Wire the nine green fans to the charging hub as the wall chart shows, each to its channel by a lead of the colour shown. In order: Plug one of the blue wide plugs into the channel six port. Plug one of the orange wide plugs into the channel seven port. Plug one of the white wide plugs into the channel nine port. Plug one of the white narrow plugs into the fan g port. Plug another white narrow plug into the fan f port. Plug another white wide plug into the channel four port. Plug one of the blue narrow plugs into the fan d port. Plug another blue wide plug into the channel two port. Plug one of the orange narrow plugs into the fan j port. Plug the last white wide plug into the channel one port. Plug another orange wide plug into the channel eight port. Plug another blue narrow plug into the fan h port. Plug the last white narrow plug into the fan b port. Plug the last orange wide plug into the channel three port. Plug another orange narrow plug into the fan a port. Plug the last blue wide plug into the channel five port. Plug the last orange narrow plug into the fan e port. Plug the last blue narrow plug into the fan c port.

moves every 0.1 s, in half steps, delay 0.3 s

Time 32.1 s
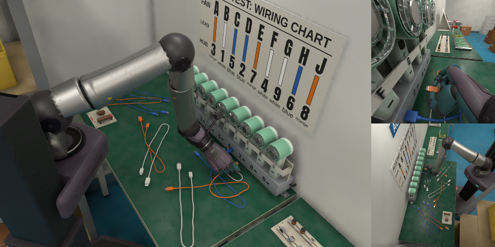C541 R549717448555580523543496410004t517533607i519559609m507545562r490544555l478542551e494595435

hold
R504496502502498501500
R504496502502496501500t499509495
R504494502504494502500
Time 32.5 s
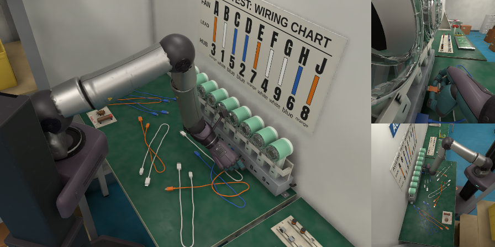C541 R552716450555580523543496410004t517533607i519559609m507545562r490544555l478542551e494596436

R504494502504494502500
R504494502504494502500t501510495i502489494
Rt502512494i502487493
Rt502513493i502485492
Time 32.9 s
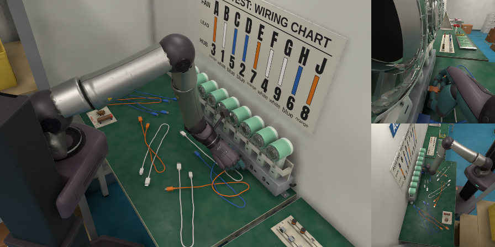C541 R553716450554580525544497410004t515533607i519559609m507545562r490544555l478542551e494596435

Rt505515492i503484490
Rt505517491i503482489
Rt505518490i502482488
hold
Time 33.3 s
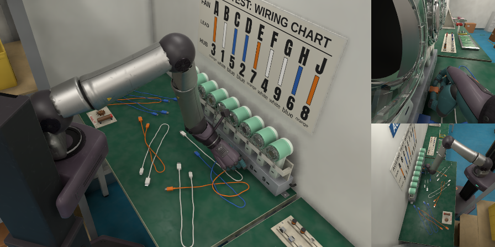C541 R554716451553580527547499412004t514533606i519559609m507545562r490544555l478542551e494595434

hold
R502498501
R506498502
R507498505
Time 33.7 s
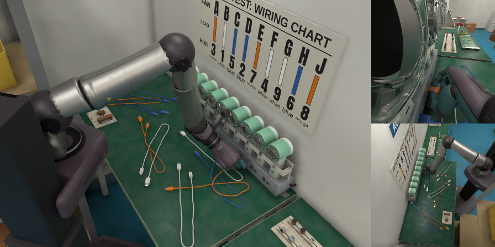C541 R553716451553580527547499412004t516533607i518559609m507545562r490544555l478542551e494595434

R509498506
R510498506
R512498507
R513498510
hold
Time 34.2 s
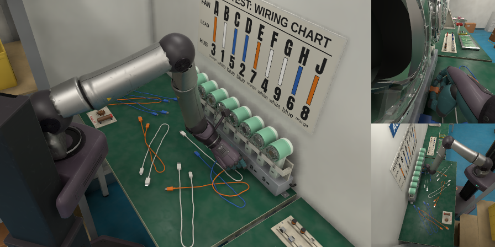C541 R554716451553580527547499412004t515533607i518559609m507545562r490544555l478542551e494595434

R511496509
hold
hold
hold
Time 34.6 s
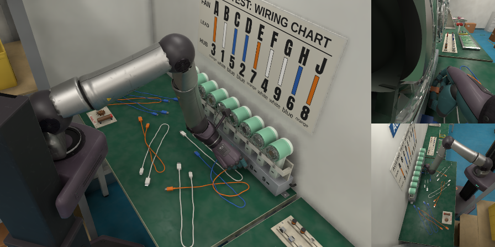C541 R555716452553580527547499412004t515533606i518559609m507545562r490544555l478542551e494595434

R501498503
R498498499t504514493i503485491
Rt501505498i501495498
Rt500499500i500501500
Rt499496500i499503500
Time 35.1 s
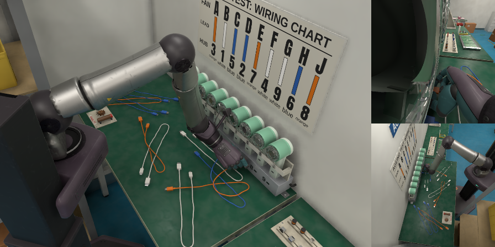C541 R555716452553580527547499412004t515533606i518559609m507545562r490544555l478542551e494595434

Rt500494501i499505500
R498498499t500492499i498510498m500499505r500498504l500498503
Rt502495500i499508498m500499506l500499503
Ri499504499m500500506r500499505l501498506
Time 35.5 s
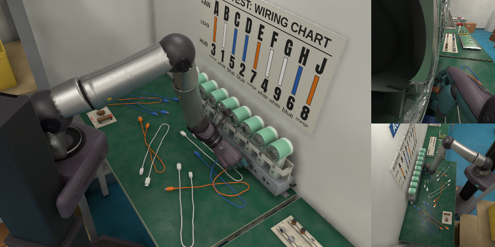C541 R555716452553580527547499412006t515532606i518561609m507545562r490544555l478542551e494595434

R494496498m500500506r500499503l500499503
R488486493i500499500m500500506r500497504l501498504
R476474484r500498504l501499503
R457462472
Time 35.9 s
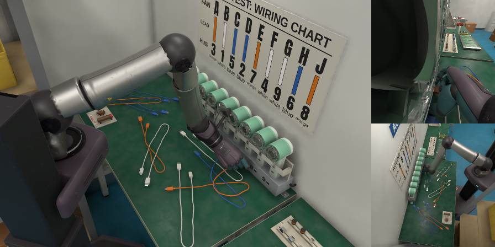C541 R555716452553580527547499412017t516525606i517570607m507544568r490542559l478541554e494595434

R434456460500496500500r500500502l500500502
R410454466497482501500m500500501r500500502
R392456478496464505500r500501501e476434473
R382462499494442509500
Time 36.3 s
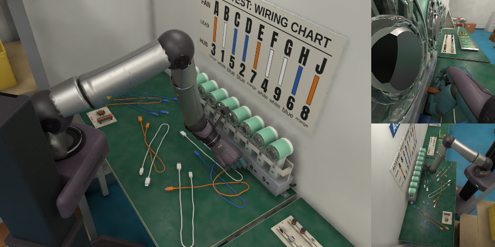C541 R552713450553580527547499412017t517525607i517569608m507544574r490540564l479539558e493591433

R378468518492426510500
R385476538492416510500
R399482552490414509500
R416488563488412508500
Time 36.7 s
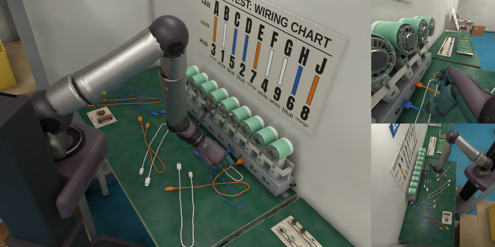C541 R536706447546582534561499420017t517525607i517569608m506544574r490540566l478539560e490581430

R431492574487412505500
R442498580485410505500
R448504585486410503500e497494490
R453514589487410501500e505506493
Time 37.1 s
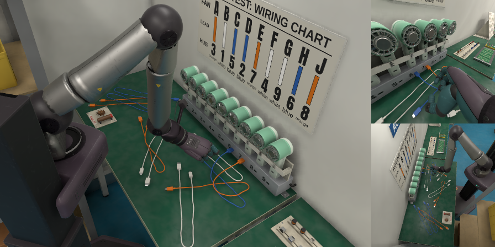C541 R519703455523586545590499457017t517525607i517569608m506544574r490540566l478539560e486574427

R457526590486412498500e513522499
R460538592486414497500e521536506
R466546590487418495500e526546511
R474542576491432494500e526546511
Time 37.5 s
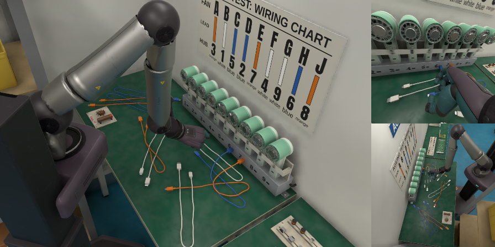C541 R509703468498590543600500506017t517525607i517569608m506544574r490540566l478539560e485572426

R483534558493448495500
R490520535497468497500
hold
hold
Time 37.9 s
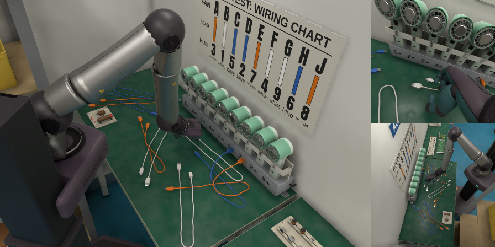C541 R502710482482593531587500549017t517525607i517569608m506544574r490540566l478539560e488578428

hold
hold
R499510513500498500500
R498522525
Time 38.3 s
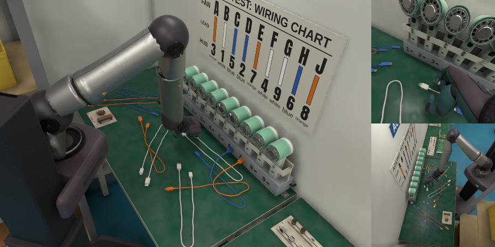C541 R501713486479594527579500561017t517525607i517569608m506544574r490540566l478539560e490581429

R497534533500496500500
R500538532500496500500
R498536521
R498530510
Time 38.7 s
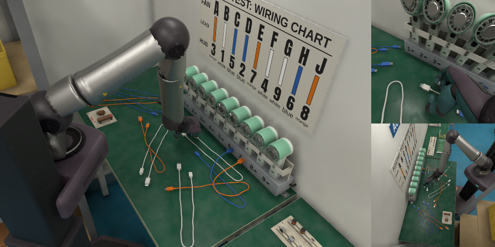C541 R501715489479594527579500562017t517525607i517569608m506544574r490540566l478539560e491583430

R499520502
hold
hold
hold
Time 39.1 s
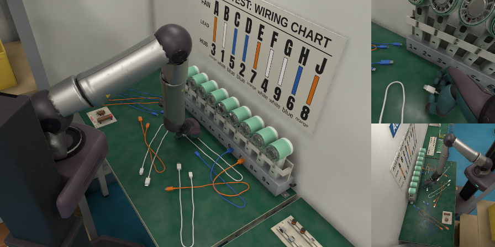C541 R501721492478594526577500563017t517525607i517569608m506544574r490540566l478539560e492589434

Rt501505500i501495500
hold
R498500499i501495500
Rt500502500i500495500
Ri500495500
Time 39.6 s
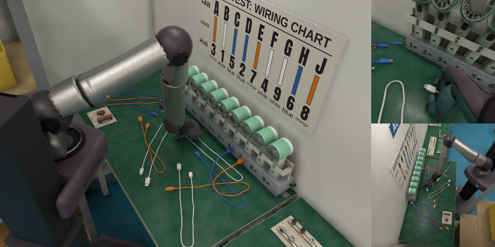C541 R501722493478594526578500563014t517527607i518566608m507544574r490540566l478539560e493590434

Rt500502500i500495500
Rt500503500i501495500
Rt500504500i500498500
Rt500503498i500497498m500500499
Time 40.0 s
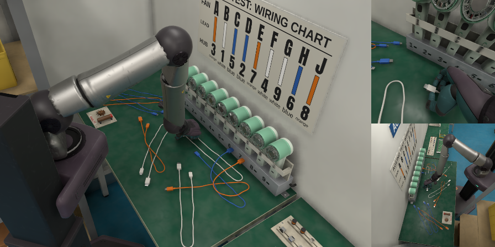C541 R501722493478594526578500563007t518530607i518560608m507544574r490540566l478539560e493590434

Rt501509495i502491494m500500497r500500498l501501498
Rt501515491i503485490r500500497
Rt501512494i502488493m500500497l501500497
Rt500506497i501492496m500500497r500500497l501500497
Rm500500497r500500497
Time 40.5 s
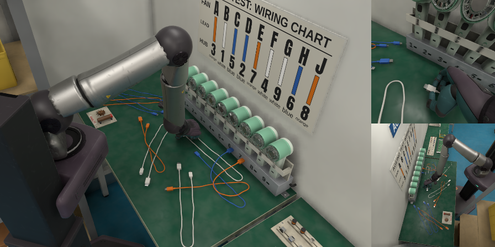C541 R501722493478594526578500563005t518532606i518559608m507544573r490541565l479539559e493590434

Rm500500497l500500498
Rm500500497r500500497l500500498
Rm500500497l500500498
Rm500500497r500501497l500501498
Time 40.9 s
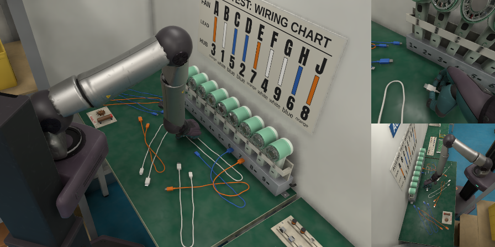C541 R501722493478594527578500563004t518532606i518559608m507544569r490540561l479540556e493590434

hold
R498492499m500501497l500501498
R498478499r499501498
R500456496500502500500
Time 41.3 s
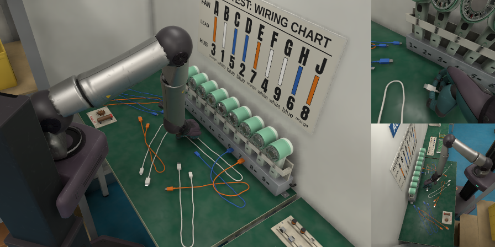C541 R501722493478594527578500563004t518533606i519559608m507544566r490540559l479540553e493590434

R503432488500504500500
R509426463502516501500
R522434429506534502500
R531448398509552506500
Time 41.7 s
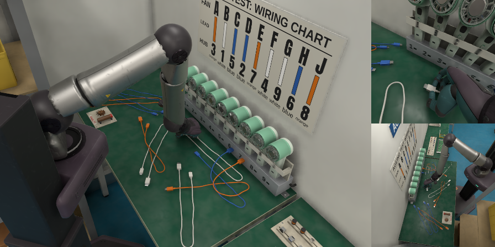C541 R501719493478594527578500563005t518533606i519559608m507545563r490542556l478541551e492588434

R537458381510562506500i501491495r500501500l500501500
R542464375511566505500
R549470375512566503500t501508496i502489494
R555478376510568502500t501510495i503488493
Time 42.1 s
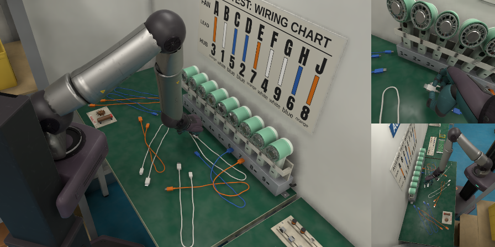C541 R504708484482593532586500550005t518533606i519559608m507545563r490542556l478541551e488577427

R560486378510570502500t501512493i503486491
R564494379511570500500t501513492i502485490
R568498381512570498500t501515492i501484489
R569500383512570496500t501514492i504485490
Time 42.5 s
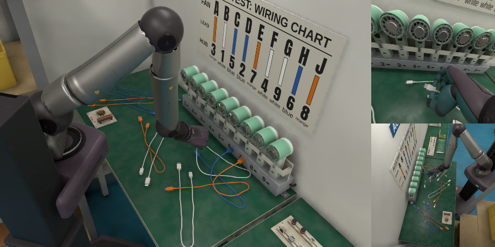C541 R512703464494590543599500515005t518533606i520559608m507545563r490542556l478542551e487572418

R571502384512570496500t500512494i503487492r500501499
R572508387510570496500t500507496i502490495m500500499l500500499
R572512387511570494500t499505497i501492496
R574518392509570493500t499506496i501492495e520532482
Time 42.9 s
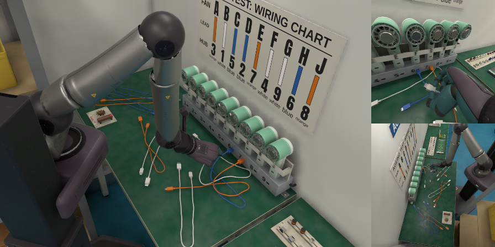C541 R524702445512587548597500476004t519533607i518559608m507545563r490542556l478542551e488573411

R574524396507568492500t500508496i502490494e523538486
R578530415506562491500t500510495i502488493m500500501
R579538439505550493500t501512493i503486491l501500501
R576544468504538495500t501513492i504485490
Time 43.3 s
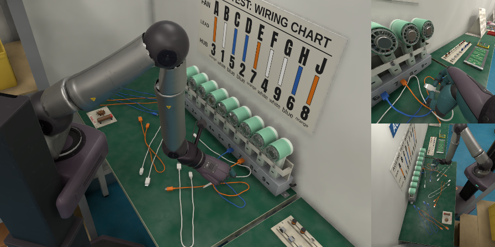C541 R536704426533583544580500440005t518533607i518559608m507545562r490543555l478542550e490576407

R569546494502524496500t501515491i504484489
R558544511
R547540521
R535528521t500513492i503485490
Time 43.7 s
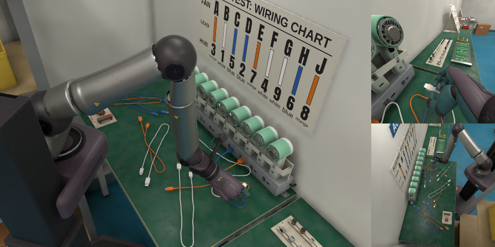C541 R550710414548580535558500419005t519533607i518559608m507545563r490543555l478542551e495584407

R520516515t499509495i502488493m500500499
R507506505500502500500t499505497i502492495l500500499
hold
hold
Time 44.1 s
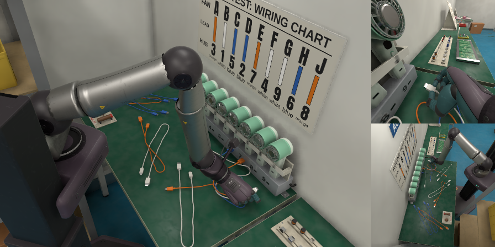C541 R559717416551580532554500416005t519533607i518559608m507545563r490543556l478542551e498592411

hold
hold
hold
hold
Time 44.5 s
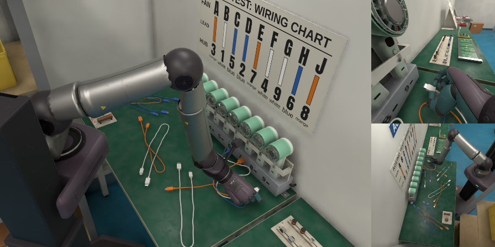C541 R560718417551580532553500415005t518533607i519559608m507545562r490543555l478542550e498593412

hold
hold
hold
hold
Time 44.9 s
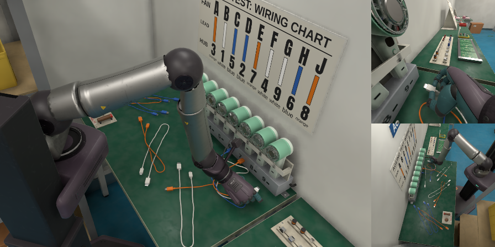C541 R560718417551580532553500415005t518533606i519559608m507545562r490543555l478542550e498593412

hold
R512500507
R524500516499500497500
R534502522497502497500
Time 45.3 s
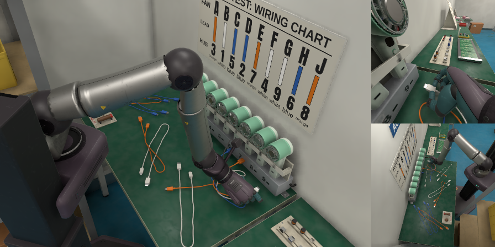C541 R560718417551580532553500415005t518533606i519559608m507545562r490543555l478542550e498593412

R535502525
R530500521
R523498518
R515498510
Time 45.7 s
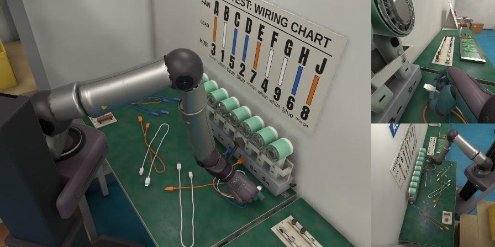C541 R563718419551580531553499415005t518533606i519559608m507545562r490543555l478542550e499595414

R510498506
R505496504500502500500
R503492503502504501500
R503490503502506501500
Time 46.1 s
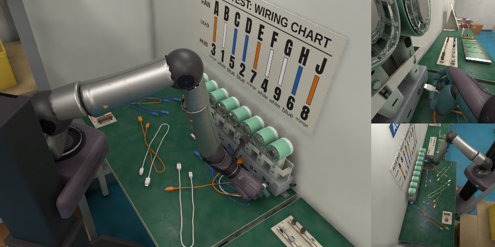C541 R568718422552580530552498415005t518533606i519559608m507545562r490543555l478542550e499596417

R503488503504506502500
R503488503t501507496i501490494m500500501l500500501
R503488503504504502500t501509495i501488493
R504490502502504501500t501510494i502487492
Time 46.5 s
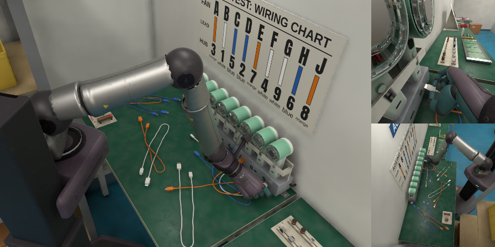C541 R569717423552580530551499414005t518533606i519559608m507545562r490543555l478542550e499596418

R502492501t502512493i503485491
Rt502514492i504484489l501500500
Rt502515492i503483489
Ri503483489
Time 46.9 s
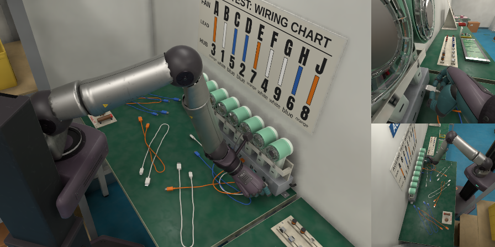C541 R569716423552580530549501413005t517533606i518559608m507545563r490543555l478542551e498595418

hold
hold
R504498502
R505498504
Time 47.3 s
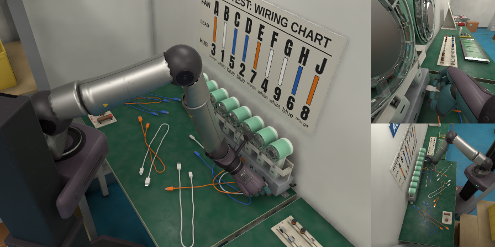C541 R569716423552580529548501412004t517533606i519559608m507545563r490543555l478542551e498594418

R509496506
R510496508
R510496508
R511496509
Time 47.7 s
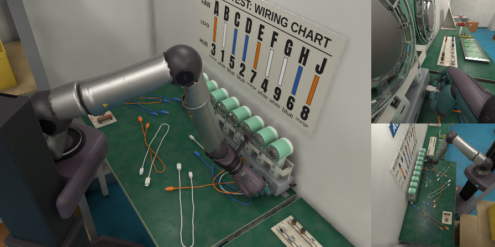C541 R569716423552580529548501412004t516533606i518559608m507545563r490543555l478542551e498595418

R513496510
R513496510
hold
hold
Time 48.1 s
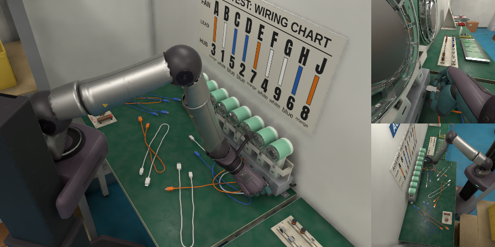C541 R570716423552580529548501412004t515533606i518560608m507545563r490543555l478542551e498595419

Rt506515492
R504498506
hold
hold
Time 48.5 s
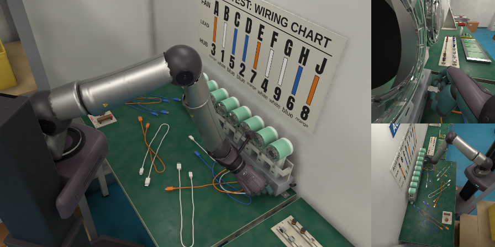C541 R571716424552580529548501412004t515533606i518559608m507545563r490543555l478542551e498595419

hold
hold
R506498507
R510498508
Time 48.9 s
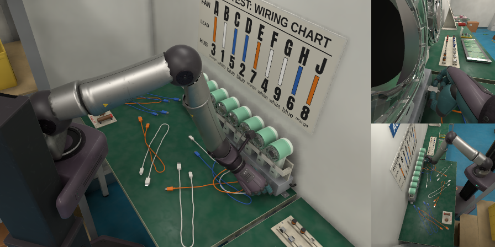C541 R571716424552580529548501412005t516533606i518559608m507545563r490543555l478542551e498595419

R511498509
R511498509
R511498509
hold
hold
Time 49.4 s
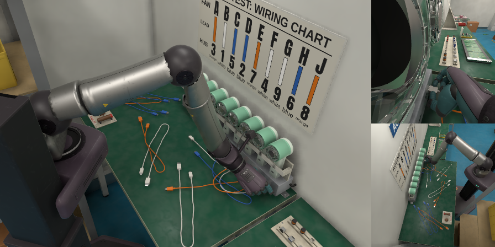C541 R572716424552580529548501412005t516533606i518559608m507545563r490543555l478542551e498595420

hold
R503496503
R499496502t504512495i503487492
R497496501t501504498i501495498
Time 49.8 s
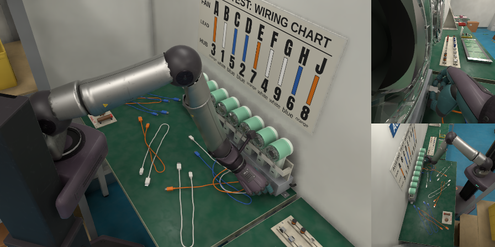C541 R572716425552580529548501412005t516533606i518559608m507545563r490543555l478542551e498596420

Rt499499500i499501500
Rt499496500i497503500
Rt500494501i499505500
Rt500492501i498509500m500499505r500498504l500498504
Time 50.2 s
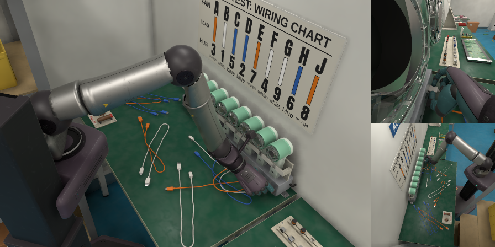C541 R572716424553580529548501412005t517533606i520559608m507545563r490543555l478542551e498595419

Rt501495500m500499506l500499503
Rt501498499i499504499m500500506r500498507l501498506
R497496497m500500506
R487486490i500499500m500500505r500500502l500500503
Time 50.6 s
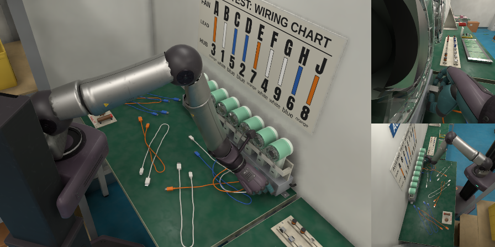C541 R572716425552580530548501412015t516526607i517567608m507544565r490542557l478541553e498595420

R473472482r500500502l500500502
R448458468500498500500m500500502r500500502l500500502
R423452462500494500500r500499503l501499502e480436459
R393452476499476502500t500503500i500497499e474430448
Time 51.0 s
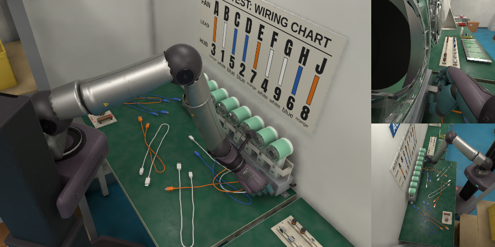C541 R571715424552580529548501412017t517525606i517569608m507544573r490541563l478540557e498595419

R373456504496454505500t500501500i500499500e471430443
R359464538495432507500t500504499i500496499m500500499
R356468567493418508500t500501500i500500501m499500500
R364478589493410508500
